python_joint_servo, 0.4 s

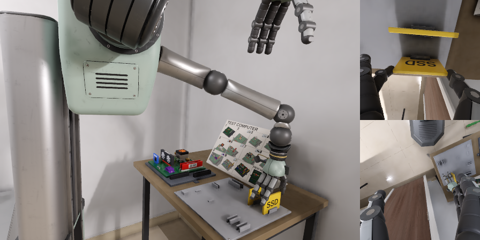R joints 157 32 -115 120 -75 54 83, 385 -144 574, 0 0 -100, 0 100 0, 126, tips 0 -75 145, 23 74 147, 0 74 147, -23 74 147. L joints 73 10 -100 50 -69 -5 -29, 617 110 72, 1 0 -100, 94 34 1, 95, tips 0 58 145, 23 -91 139, 0 -54 147, -23 -91 139. Torso joints 905. Base. Camera 91 -561 482, 21 96 -18, 98 -20 5
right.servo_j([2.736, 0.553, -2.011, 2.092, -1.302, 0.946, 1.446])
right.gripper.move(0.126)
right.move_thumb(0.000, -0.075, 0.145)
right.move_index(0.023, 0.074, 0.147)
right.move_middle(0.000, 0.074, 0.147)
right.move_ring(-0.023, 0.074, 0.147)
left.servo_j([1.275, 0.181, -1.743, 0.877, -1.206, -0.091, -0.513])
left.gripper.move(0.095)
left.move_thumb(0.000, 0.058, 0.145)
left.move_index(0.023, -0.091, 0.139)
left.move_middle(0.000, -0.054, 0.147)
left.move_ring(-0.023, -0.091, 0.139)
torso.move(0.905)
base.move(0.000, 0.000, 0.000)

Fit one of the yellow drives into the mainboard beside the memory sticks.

left.servo_j([1.289, 0.196, -1.732, 0.910, -1.226, -0.095, -0.498])
left.gripper.move(0.080)
left.move_thumb(0.000, 0.046, 0.146)
left.move_index(0.023, -0.081, 0.144)
left.move_middle(0.000, -0.036, 0.147)
left.move_ring(-0.023, -0.087, 0.141)
